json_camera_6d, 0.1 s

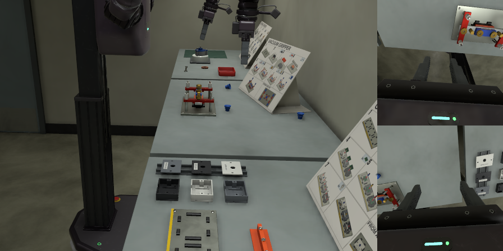R 181 -220 1247, -2 93 36, -12 35 -93, 79. L 66 -419 1800, -26 90 35, -3 36 -93, 39. Base. Camera 1390, 2 -93 -36
{"right": {"position": [0.181, -0.220, 1.247], "rotation": [0.992, 0.066, -0.107, -0.124, 0.353, -0.927], "gripper": 0.079}, "left": {"position": [0.066, -0.419, 1.800], "rotation": [0.966, 0.251, 0.069, -0.026, 0.356, -0.934], "gripper": 0.039}, "base": [0.000, 0.000, 0.000]}

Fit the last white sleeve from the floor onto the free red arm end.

{"right": {"position": [0.178, -0.223, 1.249], "rotation": [0.992, 0.062, -0.109, -0.124, 0.352, -0.928], "gripper": 0.079}, "left": {"position": [0.063, -0.420, 1.801], "rotation": [0.966, 0.248, 0.067, -0.025, 0.353, -0.935], "gripper": 0.039}, "base": [-0.024, 0.013, 0.000]}
